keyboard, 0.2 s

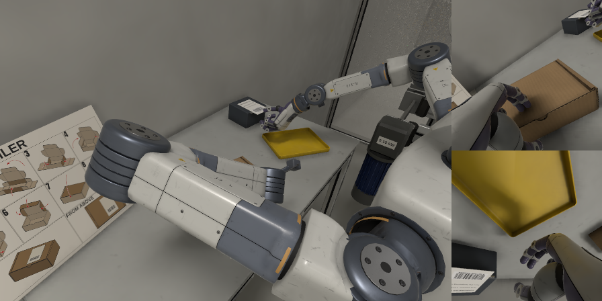R 190 573 1055, -74 23 63, -13 87 -47, 31, tips 15 24 124, 24 70 125, 6 70 125, -10 40 66, -21 39 59. L 78 601 641, 6 96 27, 60 18 -78, 57, tips 15 -11 124, 23 -82 125, 6 -84 125, -10 -40 66, -21 -39 59. Base. Camera 675, 4 57 82, 100 -7 0

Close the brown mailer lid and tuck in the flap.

R> d15 f5 w19 i7 q1 l6 L> x1
